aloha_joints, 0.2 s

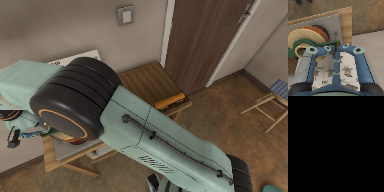R joints -52 44 65 -6 67 1, 384 492 174, 0 0 -100, 60 80 0, 6, tips 0 -11 141, 10 5 142, -8 8 141. Torso joints 285. Base. Camera 39 183 706, 54 -22 -82, -38 -93 0
[-0.899, 0.773, 1.132, -0.104, 1.161, 0.012, 0.04, 0.000, -0.011, 0.141, 0.010, 0.005, 0.142, -0.008, 0.008, 0.141, 0.285, 0.000, 0.000, 0.000]

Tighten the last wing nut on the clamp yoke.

[-0.898, 0.765, 1.150, -0.104, 1.148, 0.520, 0.00, 0.000, -0.003, 0.137, -0.004, -0.002, 0.132, 0.003, -0.002, 0.132, 0.285, 0.000, 0.000, 0.000]
